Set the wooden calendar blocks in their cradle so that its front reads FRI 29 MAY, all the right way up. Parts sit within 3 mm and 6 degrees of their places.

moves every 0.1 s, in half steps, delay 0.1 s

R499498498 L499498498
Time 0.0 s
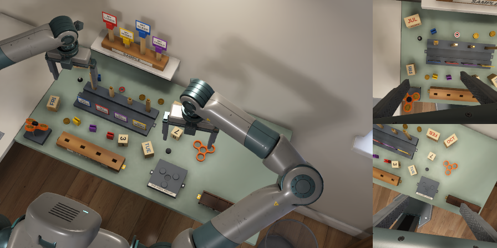C562 R529796390500600500599500483128e595744339 L433819456500600500599500483128e361763412

B502501494
B507505480
B514510461
B519513447
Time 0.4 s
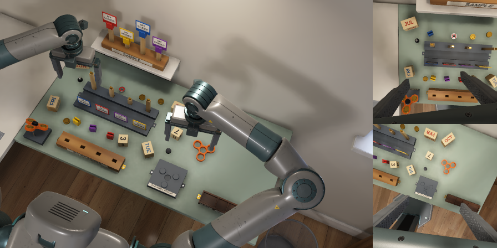C562 R532796389500600500598500479128e595744337 L438819458500600500598500479128e363763415

B522514441
B521514445
B516511455
B509507472
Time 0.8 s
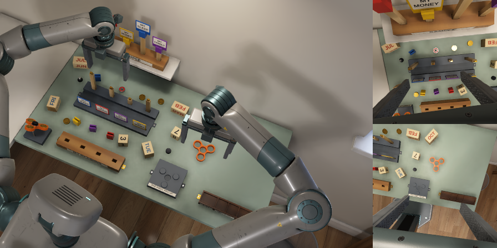C562 R544796385500600500593500464128e598744322 L462820468500600500593500464128e381764437

hold
hold
hold
hold
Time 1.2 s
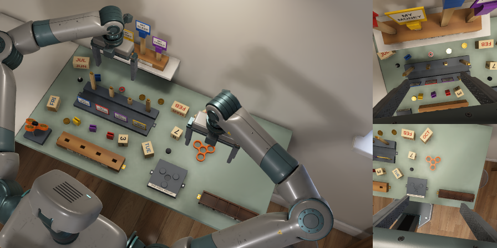C562 R545796382500600500592500461128e598744317 L467819468500600500592500461128e387763442

hold
hold
hold
hold
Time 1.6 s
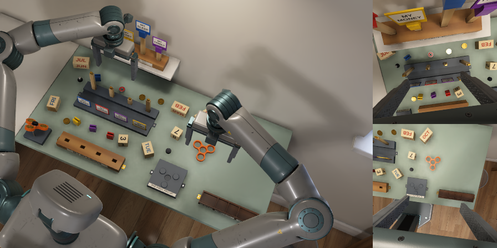C562 R546796383500600500592500461128e598744318 L467820469500600500592500461128e387763442

R482510506500506500460
R464526518500512500460
R436548534500522500460
R416562545500530500465e464486580
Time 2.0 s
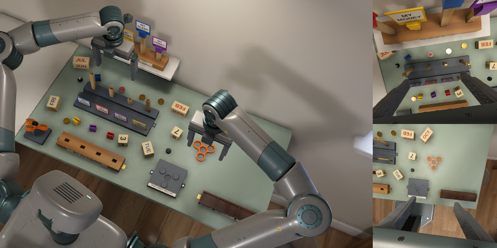C562 R542799384500600500590500457086e597743320 L467819469500600500592500461128e387763442

R403570550500538500500e451482594
R398572553500542500500e445484598
R398572553500546500500e440488602
R398574553501548502500e434494604
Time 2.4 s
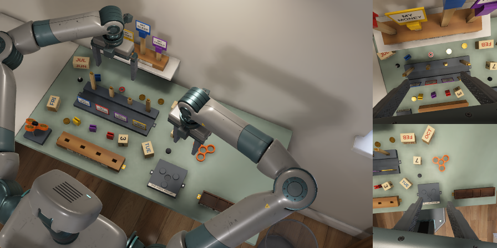C562 R527811393501600499579499439060e590740334 L467819469500600500592500461128e387763442

R400574552501550502500e430498602
R401574554503552500500e423500599
R401574554503552500500e418506598
R400574552503552500500e412510597
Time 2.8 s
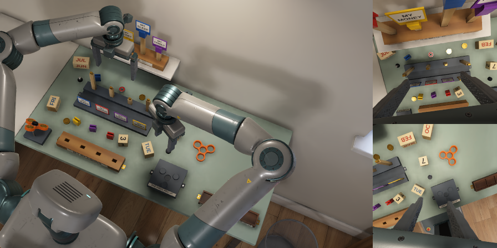C562 R510823402501600499558499418060e578739351 L467820469500600500592500461128e387763442

R400576552501552502500e411516595
R401578551501552502500e409522592
R405582553501550502500e405528587
R407584552503546500500
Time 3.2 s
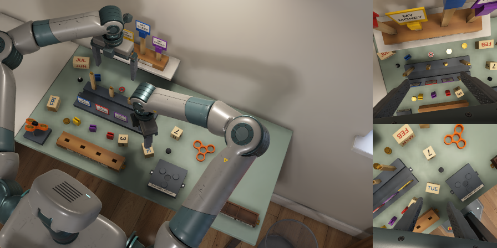C562 R493837411501600499531499405060e562740367 L467819469500600500592500461128e387763442

R410588549503544500500
R415590543503540500500
R436584534503532500500
R457570523501524502500
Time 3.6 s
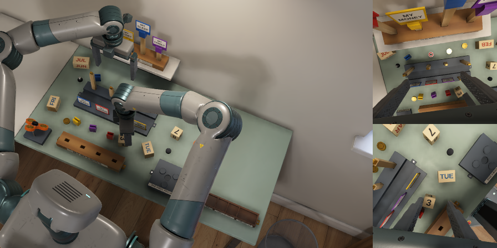C562 R478852420501600499506499400060e546746381 L467819469500600500592500461128e387763442

R479544512
hold
R499504498
hold
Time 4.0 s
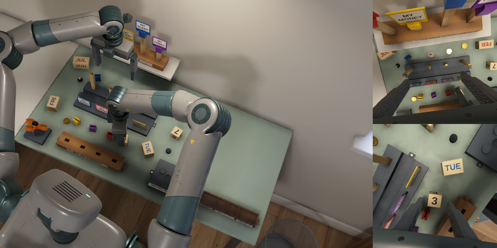C562 R474859422500600499498499400060e540752386 L467819469500600500592500461128e387763442

hold
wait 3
R502496496
hold
hold
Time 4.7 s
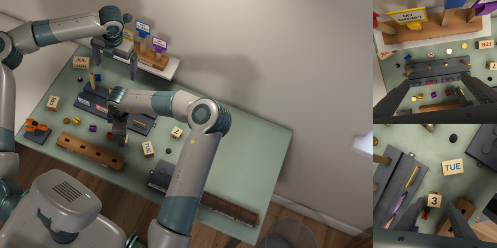C562 R474859422500600500498500400060e540752386 L467819469500600500592500461128e387763442

hold
R502520499
R502540499502500499500
R502552499
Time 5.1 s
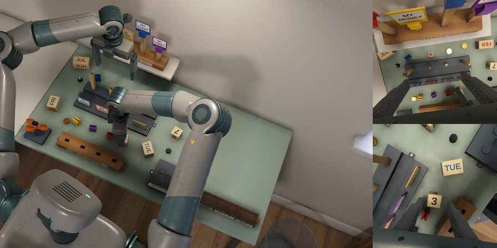C562 R474861422500600500498500400060e540752386 L467819469500600500592500461128e387763442

R502548499e490526514
R500536497
R500524497
R500512497
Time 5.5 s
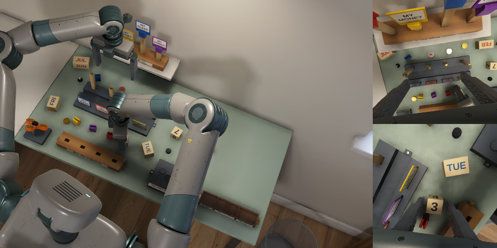C562 R474869422500600500498500400060e538757388 L467819469500600500592500461128e387763442

hold
hold
hold
R500498497500500500460 L500498497500500500460
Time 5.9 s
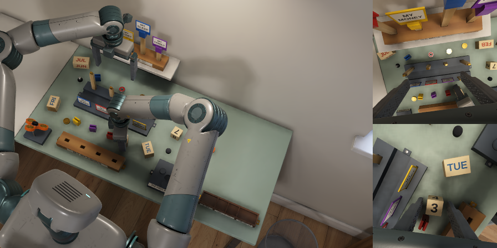C562 R474870422500600500498500400060e538757389 L467819469500600500592500461128e387763442

R500498497500500500460 L500498497500500500460
R500498497501500502460 L500498497500500500460
R500498497501500502465 L500498497500500500472
hold
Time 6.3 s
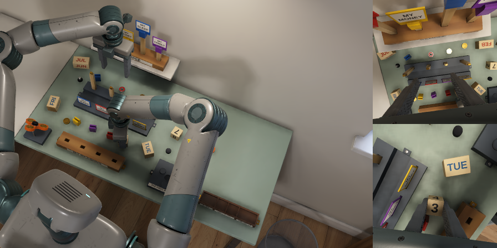C562 R474870422500600500498500400035e538757389 L467820469500600500592500461065e387763442

hold
L499500498500498500500
R502488499 L486506505500490497500
R503476498 L468516513501478494500
R510450493500494500500 L444530525499458488500
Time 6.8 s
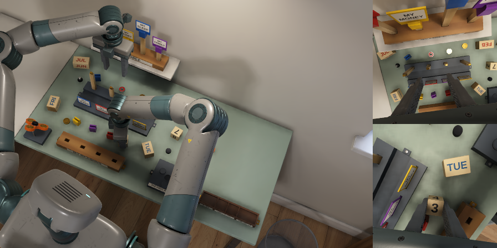C562 R474870422500600500498500400035e539757388 L466820469500600500593500462060e386764442

R518432484500490500500 L426542533497444485500
R546424467500480500500 L417546539494432482500
R574432449500474500500e579458446 L417546539492428481500e402540484
R598446435500468500500e600464434 L422544536490426480500
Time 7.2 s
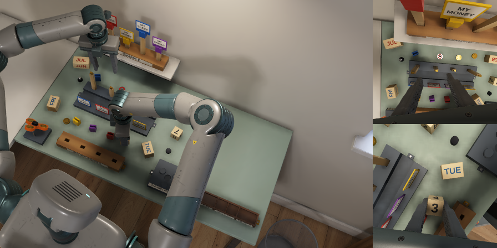C562 R478859419500600501505501400035e547750382 L453827476510600499599490495060e368771441

R610460427499464498500e605476427 L425542536489426481500
R612472423499462498500e610490424 L427542535486424480500
R612480423499458498500e610498419 L427544535483424480500
R614486421497458500500e609504412 L428544537482424481500
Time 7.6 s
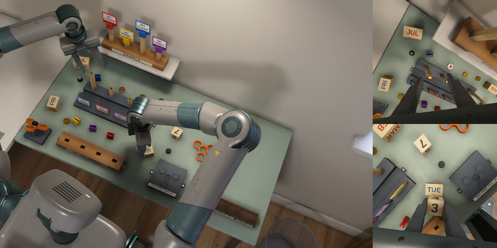C562 R494853409500600501523501403035e561746372 L442834481520598499592482534060e356776438

R614492422497456500500e606512407 L430542540479426481500
R614494422499456498500e603514400 L435544544477428482500
R615496423499454498500e599522395 L439546549476428480500
R615498423499454498500e595526388 L446552556473430480500
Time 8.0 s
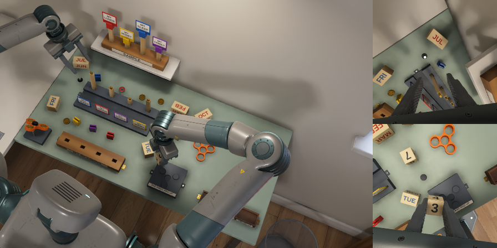C562 R515851395500600501550501413035e584748351 L429843489533594498562480576060e343784432

R613500424499456498500e590530382 L452554564472430481500
R613502424499456498500e584536376 L469558574470432482500
R613504424500456500500e575542371 L484558580470436482500
R612506423500458500500e577562359 L503550574475448486500
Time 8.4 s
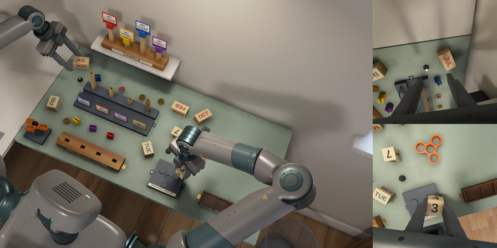C562 R532851384500600501568501427035e595752335 L422851499543590498529488595060e341788432

R612510423500460500500e570578357 L514538561482462488500
R612514423499462498500 L516520536489478495500
R610520424499464498500 L509508516
R601534431499468498500e532588376
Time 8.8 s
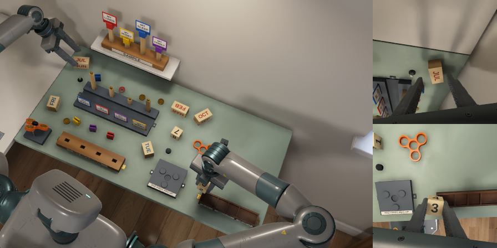C562 R551852372499600501584501446035e608763310 L423859510550587498504500600060e349793436

R586548441499474498500
R557554462500482497500
R528548480
R507530493
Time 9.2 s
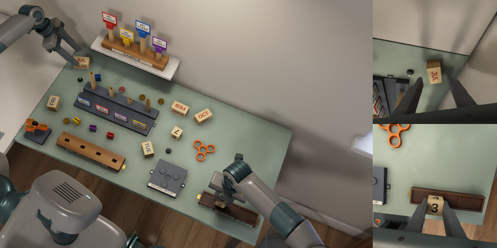C562 R566859362499600500592501460035e612777291 L423859511550587498502501600060e350794436

hold
hold
hold
hold
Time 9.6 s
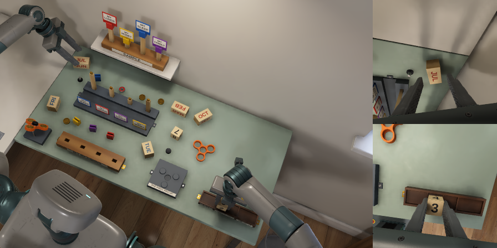C562 R567863361500600500592500462035e613779290 L423859511550587498503500600060e350793436

hold
R498498501
L499496496
hold
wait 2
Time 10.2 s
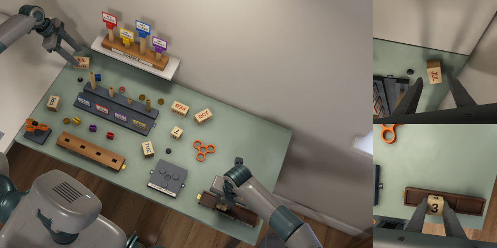C562 R567863361500600500592500461035e613779291 L423859510550587498503500600060e349793436

R499498498
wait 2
R497502500
R498506501
R498510501
R500512500
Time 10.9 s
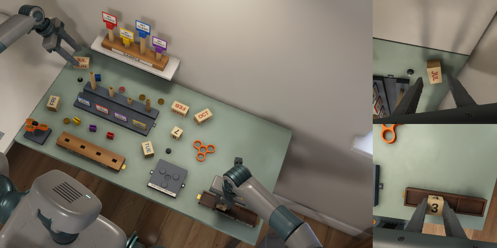C562 R567864361500600501592500462035e613779291 L423859510550587498503500600060e349793436

R499510498
R500508497
R499506498
hold
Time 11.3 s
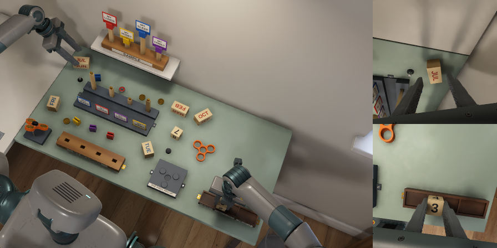C562 R567866361500600500592500461035e613780292 L423859510550587498503500600060e349793436

hold
hold
L504518499502500499500
L512538499
L514552500
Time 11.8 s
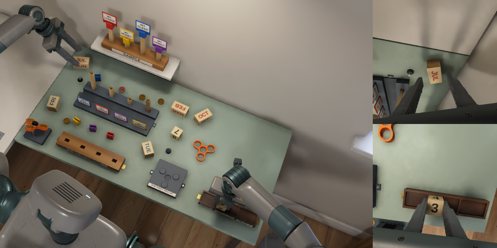C562 R567866361500600501592500461035e613780292 L423859510550587499503500600060e349794436

L514548500
L510536500
L508524497
L503512498
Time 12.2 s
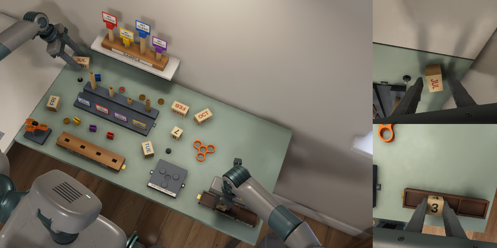C562 R567866361500600500592500461035e613780292 L426868511550587499503500600060e351798437

hold
hold
hold
R499498498500500500540 L499498498500502500460
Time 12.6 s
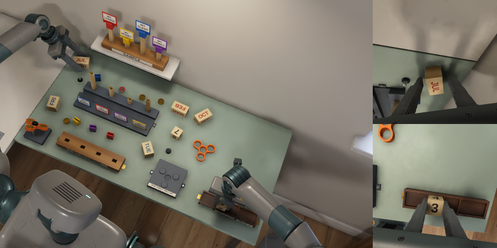C562 R567866361500600500592500461035e613780292 L426870511550587499503500600060e352799437

R499498498500500500540 L499498498500502500460
R499498498500500500534 L499498498500500500460
L500498497500500500490
L499498498500500500490
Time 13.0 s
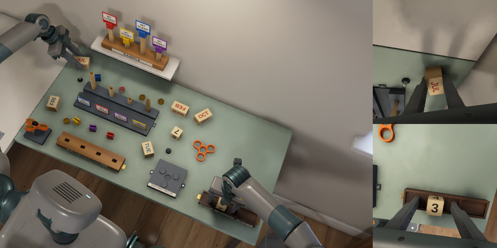C562 R567866362500600500592500461089e613780292 L426870511550587498503500600035e352799437

L499498498500500500490
L499496498
R499488498 L499488498
R499474498 L498476494
R499446498 L490464480499498498500
R491426501501498502500 L481456460495496496500
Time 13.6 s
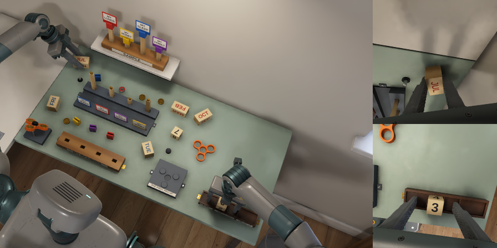C562 R567865362500600500592500461089e613779292 L426868511550587498503500600035e351798437

R463420521505492504500e493458522 L470452430489494495500
R431430544512486506500e490450551 L464448405483490493500e420476456
R404444566517480507500e489448577 L470450386478488493500
R393456574521476509500e484456588 L481452376473486493500
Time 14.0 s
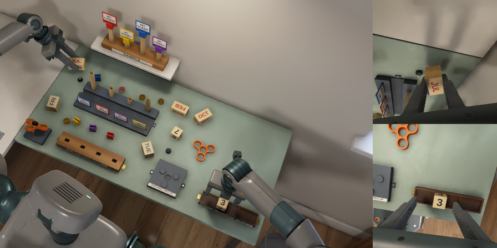C562 R562853365498600503594503465089e612774294 L422861501552585497499504600035e341795432

R387464576524472510500e482460589 L500454372470484492500
R387470576526470509500 L519454371467484492500
R387472576530470508500 L539458376467484492500
R387474576532470507500 L557462381465484493500
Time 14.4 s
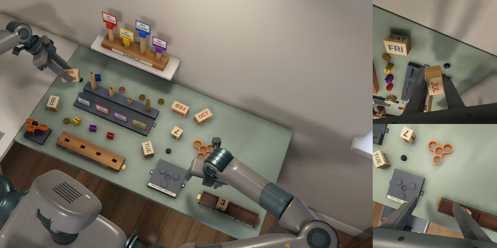C562 R541846379492598517598511482089e608765312 L421853478557581488489522597035e327792422

R385474577533468508500e471484590 L576468389465482493500
R385474577535468507500e468482589 L586472397465482493500
R385474577533468506500e463484593 L596478407467484494500
R387476576535470504500e460492595 L597480416467486494500
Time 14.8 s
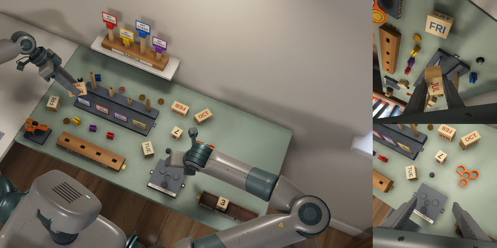C562 R525842391485594530599515500089e604762324 L432848462561577479482539590035e326791421

R387478576536472502500e456498600 L597484423468486496500
R390478576536472502500e450502599 L597484429470486496500e543490533
R395480570533476501500 L592486432473488497500e548460532
R404480566529478499500 L587486436476490497500e556434534
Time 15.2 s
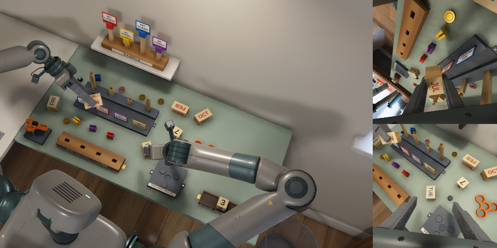C562 R506839404478587545597514520089e596760341 L448845449565571471475555580035e331791425

R409482562526482499500 L587486436478490496500e562416532
R406482567526482499500 L593484431476490497500e576414534
R405484570526484499500 L594486433477490499500e583422534
R416492562522486499500 L583488441481492501500e578440530
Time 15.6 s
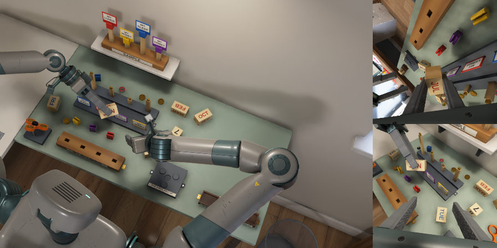C562 R489836415473579555594509533089e587760356 L463843438568565465472567569035e341779431

R438494547517490500500 L562490456487494499500e560460521
R464498526 L535494473e534484513
hold
hold
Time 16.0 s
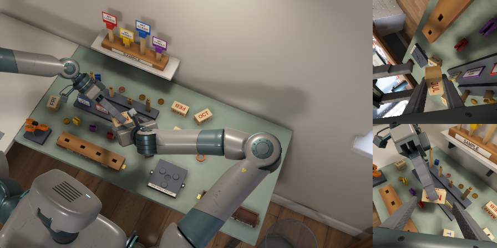C562 R477835424469574560591505540089e578763366 L475842430569561462470573562035e351770434

L500496497500500500500
hold
hold
L500498497
hold
R502498496 L502498496
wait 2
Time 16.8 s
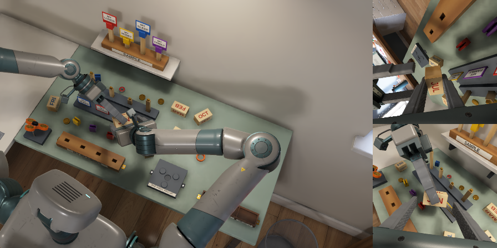C562 R477835425469573561591505541089e578763367 L475842430569561462470573562035e352770435

R502498496
hold
hold
R494512512500500497500
R489524525
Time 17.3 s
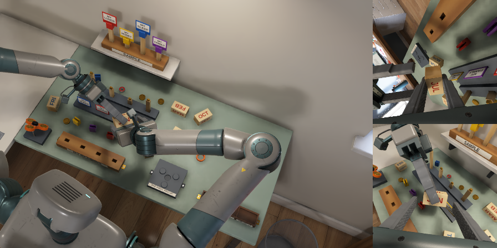C562 R477835424469573561591505541089e578763366 L475842430569561462470573562035e352770435

R484534533500500497500
R485532530
R489524523
R492516513
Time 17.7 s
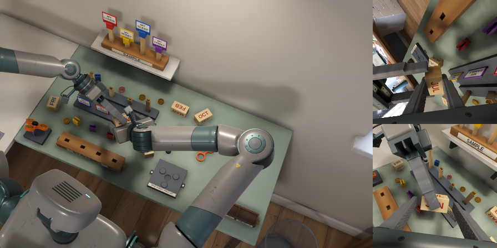C562 R475840430470573561591503541089e575767371 L475842430569561462470573562035e352770435

R496508505
R498502501
hold
hold
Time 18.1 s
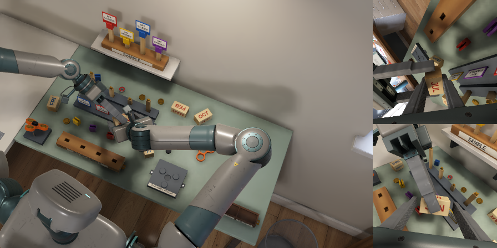C562 R474842431470573561591503541089e574769373 L475842430569561462470573562035e352770435

hold
R500498497500500500460
R500498497500500500460
R500498497500500500460
R502498499500500500490
